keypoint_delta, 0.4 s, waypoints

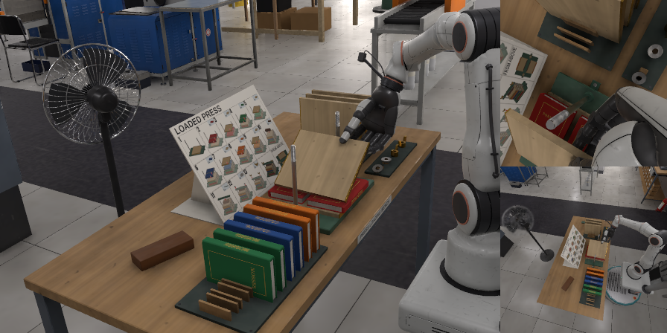R 223 603 1441, -71 40 -58, 12 88 46, 6, tips 22 50 176, 30 78 177, 6 77 177, -17 76 172, -39 78 155. Base. Camera 762, -3 41 91, 100 8 0

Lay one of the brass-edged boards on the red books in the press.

R502520509498496499497487491t503538483i498481492m500493497r500498499l500500500 B500500500
